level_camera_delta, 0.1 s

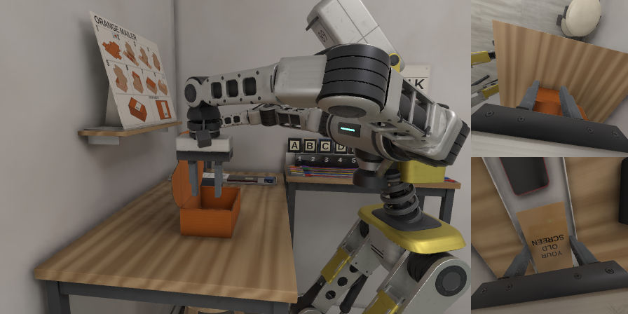R -130 302 1310, 0 100 0, -18 0 -98, 74. L -62 187 612, 1 100 9, -99 0 14, 40. Base. Camera 349, 0 18 98, 100 -1 0

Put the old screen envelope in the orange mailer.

R503492496500500500491 L500500500 B500500500
